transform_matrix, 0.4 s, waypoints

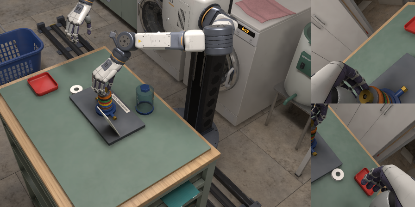R 545 -124 1118, 0 0 -100, 94 34 0, 67, tips 15 6 124, 21 88 125, 4 88 125, -12 89 122, -28 91 109. L 607 155 1057, 0 -1 -100, -99 10 0, 21, tips 14 -29 124, 21 -65 125, 4 -64 125, -13 -59 121, -27 -61 109. Base. Camera 1100 1122 2024, -44 -57 -70, -81 59 3
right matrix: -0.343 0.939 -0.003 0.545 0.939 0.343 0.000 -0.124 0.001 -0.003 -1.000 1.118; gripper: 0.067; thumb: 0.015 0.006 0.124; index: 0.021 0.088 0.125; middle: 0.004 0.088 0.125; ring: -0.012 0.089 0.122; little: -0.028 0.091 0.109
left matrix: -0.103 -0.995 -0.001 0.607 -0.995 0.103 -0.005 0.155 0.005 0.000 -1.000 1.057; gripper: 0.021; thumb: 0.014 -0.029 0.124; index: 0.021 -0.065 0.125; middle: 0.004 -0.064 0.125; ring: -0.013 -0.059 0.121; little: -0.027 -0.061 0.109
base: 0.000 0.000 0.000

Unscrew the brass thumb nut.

right matrix: -0.343 0.939 -0.003 0.545 0.939 0.343 0.001 -0.125 0.002 -0.002 -1.000 1.118; gripper: 0.068; thumb: 0.015 0.005 0.125; index: 0.021 0.089 0.126; little: -0.027 0.091 0.109
left matrix: 0.713 -0.701 0.000 0.610 -0.701 -0.713 0.006 0.153 -0.004 -0.004 -1.000 1.057; gripper: 0.006; thumb: 0.020 -0.043 0.120; index: 0.020 -0.055 0.123; middle: 0.004 -0.061 0.124; little: -0.027 -0.062 0.109
